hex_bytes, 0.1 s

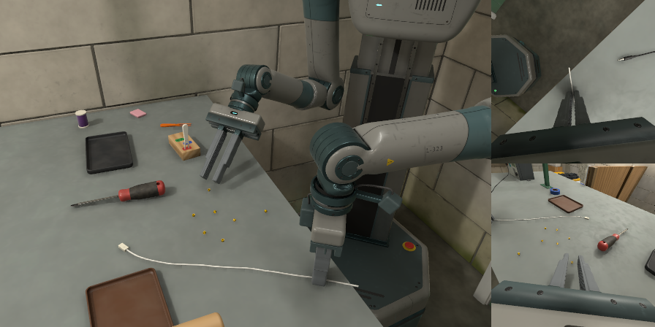R -72 547 751, -38 62 -69, -88 0 48, 23. L 138 571 485, 0 100 0, -23 0 -97, 8. Camera 583, 1 56 83, 100 -1 0

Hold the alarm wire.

800800800800800800D248027FA7FA800800800FBD
